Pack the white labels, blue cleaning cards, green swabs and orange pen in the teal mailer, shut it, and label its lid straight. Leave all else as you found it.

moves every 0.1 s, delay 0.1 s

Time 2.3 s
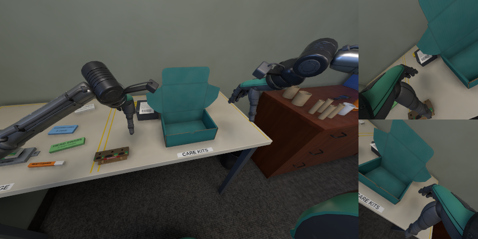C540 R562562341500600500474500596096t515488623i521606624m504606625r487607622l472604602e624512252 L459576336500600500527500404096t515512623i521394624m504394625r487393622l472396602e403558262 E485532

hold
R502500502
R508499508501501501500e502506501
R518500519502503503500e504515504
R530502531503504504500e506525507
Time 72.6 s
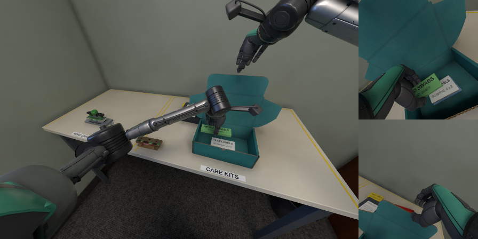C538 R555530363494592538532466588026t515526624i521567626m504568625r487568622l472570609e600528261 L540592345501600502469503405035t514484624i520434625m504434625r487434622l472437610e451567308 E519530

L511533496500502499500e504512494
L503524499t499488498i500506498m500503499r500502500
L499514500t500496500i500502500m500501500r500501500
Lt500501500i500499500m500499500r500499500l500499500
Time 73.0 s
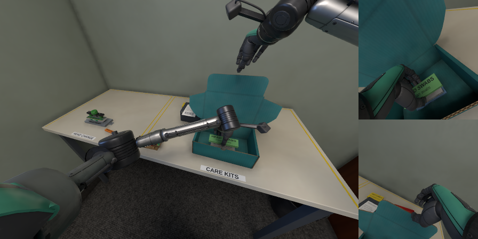C538 R555530363494592538532466588026t515526624i521567626m504568625r487568622l472570609e600528261 L547605343501600502466503406035t514484624i520434625m504434625r487434622l472437610e455572306 E519530

L500500500t500501500i500498500r500499500l500498500
Lt500501500i500498500m500498500r500498500l500497500
Lt500502500i500497500m500497500r500497500l500497500
Lt500505500i500493500m500493500r500493500l500493500
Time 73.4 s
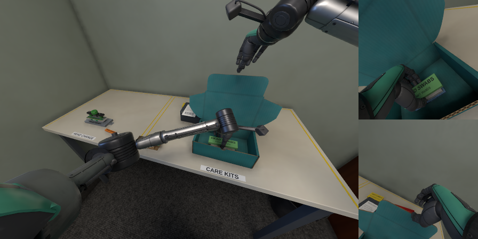C538 R555530363494592538532466588026t515526624i521567626m504568625r487568622l472570609e600528261 L547607343502600502466503406039t514486624i520432625m504432625r487432622l472435610e454573305 E519530

Lt501508500i500487500m500486500r500485500l500487500
Lt501504500r500488500l500483500
Lt501500500r500491499
Lt501497500l500493499
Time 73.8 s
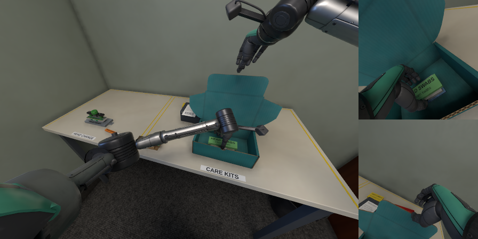C538 R555530363494592538532466588026t515526624i521567626m504568625r487568622l472570609e601528261 L547607343502600502466503406057t514492625i520421625m504420626r487420622l472422610e454573305 E519530

hold
Lt500498500
hold
hold
L497485500500502500500
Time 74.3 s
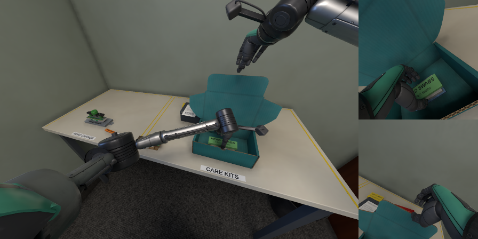C538 R555530363494592538532466588026t515526624i521567626m504568625r487568622l472570609e601528261 L547607343502600502466503406056t515489624i520418625m503418625r487417621l472415609e454573305 E519530

L492471501500503500500
L477461504500506500500
L461462506500508501500
L445470509500508501500
